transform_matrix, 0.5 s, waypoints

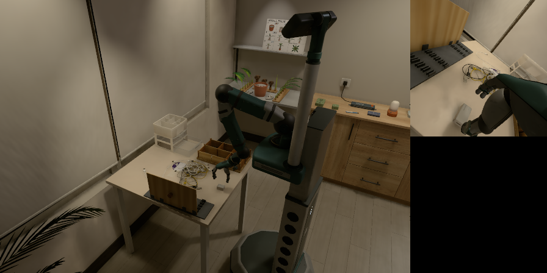R 360 104 78, -2 10 -99, 99 13 0, 67, tips 15 6 125, 24 88 126, 6 88 125. Base. Camera -329 1239 1151, 50 -70 -51, -82 -58 0
matrix: -0.127 0.992 -0.016 0.360 0.986 0.127 0.105 0.104 0.106 -0.002 -0.994 0.078; gripper: 0.067; thumb: 0.015 0.006 0.125; index: 0.024 0.088 0.126; middle: 0.006 0.088 0.125
base: 0.000 0.000 0.000

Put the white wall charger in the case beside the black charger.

matrix: -0.135 0.991 -0.017 0.359 0.985 0.136 0.105 0.107 0.106 -0.002 -0.994 0.018; gripper: 0.068; thumb: 0.015 0.005 0.124; index: 0.024 0.088 0.125
